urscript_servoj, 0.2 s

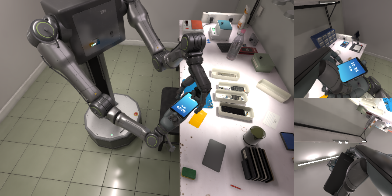R joints 40 0 51 141 -74 81, 753 -35 1106, 15 12 98, 9 99 -13, 114, tips 18 -25 140, 25 138 141, 5 137 142, -14 137 138, -33 128 119. L joints 58 -3 90 18 -102 34, 749 -28 1110, -7 -43 -90, -100 8 4, 54, tips 18 -6 148, 17 -105 149, 8 -52 88, -12 -48 78, -26 -47 71. Torso joints 753. Camera 912 -456 1658, -44 47 -77, 74 67 -1
servoj([0.6897, -0.0048, 0.8823, 2.4686, -1.2952, 1.4210]) # right
rq_move(0) # right
set_thumb([0.018, -0.025, 0.140]) # right
set_index([0.025, 0.138, 0.141]) # right
set_middle([0.005, 0.137, 0.142]) # right
set_ring([-0.014, 0.137, 0.138]) # right
set_little([-0.033, 0.128, 0.119]) # right
servoj([1.0119, -0.0471, 1.5661, 0.3116, -1.7773, 0.5932]) # left
rq_move(134) # left
set_thumb([0.018, -0.006, 0.148]) # left
set_index([0.017, -0.105, 0.149]) # left
set_middle([0.008, -0.052, 0.088]) # left
set_ring([-0.012, -0.048, 0.078]) # left
set_little([-0.026, -0.047, 0.071]) # left
set_torso([0.753])

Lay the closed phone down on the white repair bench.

servoj([0.6903, -0.0047, 0.8832, 2.4684, -1.2939, 1.4220]) # right
set_thumb([0.017, 0.013, 0.148]) # right
set_index([0.024, 0.113, 0.148]) # right
set_middle([0.005, 0.125, 0.144]) # right
set_ring([-0.015, 0.131, 0.140]) # right
set_little([-0.034, 0.129, 0.119]) # right
servoj([1.0109, -0.0444, 1.5670, 0.3131, -1.7788, 0.5925]) # left
set_thumb([0.018, -0.008, 0.148]) # left
set_index([0.018, -0.103, 0.149]) # left
set_ring([-0.012, -0.047, 0.078]) # left
set_little([-0.025, -0.047, 0.070]) # left
